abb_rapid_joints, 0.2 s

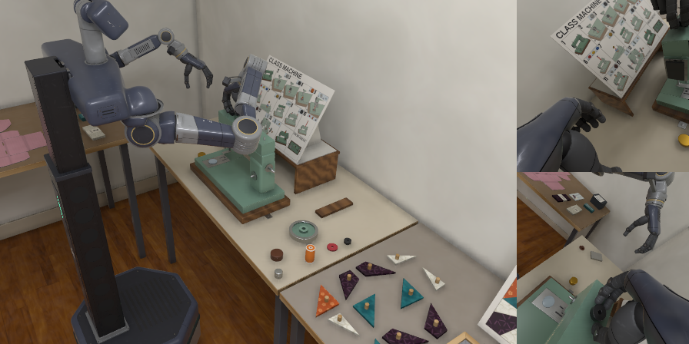R joints 23 83 -66 75 103 -85 -44, 495 -14 1066, 0 0 -100, -10 99 0, 25, tips 12 27 123, 24 67 124, 6 67 124, -9 40 58, -21 40 53. L joints 71 77 -67 93 90 -76 -10, 504 299 1051, -3 -11 -99, -86 50 -3, 69, tips 15 -5 124, 21 -89 126, 4 -89 126, -13 -89 122, -27 -89 109. Torso joints 588. Base. Camera -303 -1429 1879, 45 70 -56, 84 -54 1
T_ROB_R: MoveAbsJ [23.5,83.1,-66.4,75.2,103.1,-84.6,-44.4], vmax, fine, tool0;
T_ROB_R: g_MoveTo 24.9;
T_ROB_R: Set_thumb [12.0,26.9,123.1];
T_ROB_R: Set_index [24.2,66.7,124.4];
T_ROB_R: Set_middle [6.1,67.0,124.1];
T_ROB_R: Set_ring [-9.5,40.2,58.0];
T_ROB_R: Set_little [-21.5,40.0,52.9];
T_ROB_L: MoveAbsJ [70.6,76.9,-67.2,92.9,90.5,-76.0,-10.0], vmax, fine, tool0;
T_ROB_L: g_MoveTo 68.9;
T_ROB_L: Set_thumb [15.0,-4.8,124.4];
T_ROB_L: Set_index [20.9,-88.7,125.8];
T_ROB_L: Set_middle [3.8,-88.6,125.6];
T_ROB_L: Set_ring [-12.7,-88.7,121.9];
T_ROB_L: Set_little [-27.4,-88.9,108.9];
Set_torso [587.8];
Set_base [0.0,0.0,0.0];

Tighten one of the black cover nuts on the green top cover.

T_ROB_R: MoveAbsJ [20.8,83.1,-65.2,70.4,105.7,-89.6,-54.6], vmax, fine, tool0;
T_ROB_R: g_MoveTo 27.4;
T_ROB_R: Set_thumb [13.6,25.5,124.0];
T_ROB_R: Set_index [24.2,67.1,124.9];
T_ROB_R: Set_middle [6.1,67.7,125.1];
T_ROB_R: Set_ring [-9.5,39.2,60.3];
T_ROB_R: Set_little [-21.3,40.0,54.0];
T_ROB_L: MoveAbsJ [70.7,76.9,-67.1,93.1,90.5,-76.0,-9.9], vmax, fine, tool0;
T_ROB_L: g_MoveTo 68.7;
T_ROB_L: Set_thumb [15.0,-5.1,124.4];
T_ROB_L: Set_index [20.9,-89.0,125.8];
T_ROB_L: Set_middle [3.8,-89.0,125.6];
T_ROB_L: Set_ring [-12.6,-89.4,121.8];
T_ROB_L: Set_little [-27.4,-88.2,108.9];
Set_base [-0.2,0.0,0.0];
